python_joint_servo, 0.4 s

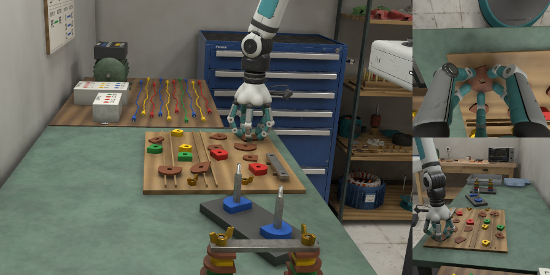R joints 39 45 115 0 19 -73, 410 -283 29, 0 0 -100, 82 57 0, 45, tips 0 -30 145, 29 -8 146, 20 24 146, -18 24 146, -28 -10 146. Torso joints 763. Base. Camera 671 1071 451, -9 -95 -31, -100 9 4
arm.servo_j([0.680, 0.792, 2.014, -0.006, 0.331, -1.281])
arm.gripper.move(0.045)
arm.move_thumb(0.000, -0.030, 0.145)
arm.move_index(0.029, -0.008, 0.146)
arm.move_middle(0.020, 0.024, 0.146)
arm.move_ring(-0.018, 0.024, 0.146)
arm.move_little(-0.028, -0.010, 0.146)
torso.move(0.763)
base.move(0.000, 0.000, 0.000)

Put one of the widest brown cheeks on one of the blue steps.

arm.servo_j([0.681, 0.780, 2.019, -0.004, 0.340, -1.283])
arm.gripper.move(0.029)
arm.move_thumb(0.000, -0.024, 0.143)
arm.move_index(0.017, -0.006, 0.141)
arm.move_middle(0.010, 0.013, 0.141)
arm.move_ring(-0.010, 0.014, 0.141)
arm.move_little(-0.015, -0.005, 0.141)
